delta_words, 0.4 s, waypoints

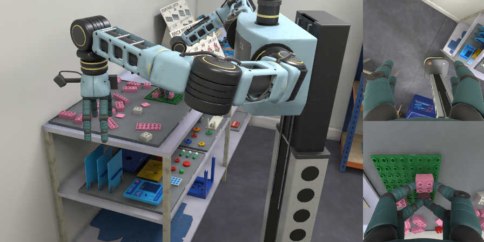R -55 678 1626, -23 97 6, -37 -3 -93, 25, tips 18 -19 131, 19 23 131, -19 6 127, -19 -6 127. L -189 436 834, 0 100 0, -8 0 100, 112, tips 19 66 131, 19 -66 131, -19 -66 131, -19 66 131. Base. Camera 728, 1 45 89, 100 -2 0

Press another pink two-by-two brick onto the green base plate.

R down 8 tipaway 0 close 15t500515495i501473489m500491495r500509495 L right 0 tipaway 0 B500500500
